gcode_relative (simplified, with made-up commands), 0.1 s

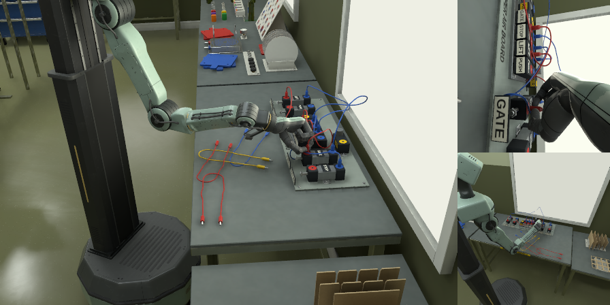R 771 94 65, 74 -16 -66, 34 93 16, 0, tips 19 43 128, 24 67 132, 8 55 76, -13 52 68. Base. Camera 1142 -1300 906, -38 77 -51, 90 42 -4

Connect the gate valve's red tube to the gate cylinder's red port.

G91 G1 X-0.9 Y0.3 Z-2.4
